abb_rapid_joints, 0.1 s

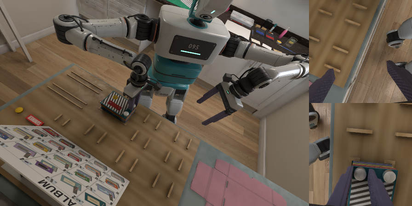R joints 95 64 -94 135 92 -89 -166, 324 -235 72, 0 0 -100, 83 -55 0, 31. L joints 114 45 -102 118 -65 68 -21, 382 82 163, 0 -34 -94, -100 0 1, 109. Torso joints 358. Camera 754 -281 684, -59 20 -78, 3 97 23
T_ROB_R: MoveAbsJ [95.5,63.9,-94.1,134.5,92.0,-88.9,-166.0], vmax, fine, tool0;
T_ROB_R: g_MoveTo 31.2;
T_ROB_L: MoveAbsJ [114.4,45.1,-102.0,117.6,-64.9,68.4,-21.0], vmax, fine, tool0;
T_ROB_L: g_MoveTo 109.0;
Set_torso [357.7];

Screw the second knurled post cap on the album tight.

T_ROB_R: MoveAbsJ [95.3,63.7,-94.0,134.0,92.5,-89.0,-167.4], vmax, fine, tool0;
T_ROB_R: g_MoveTo 0.2;
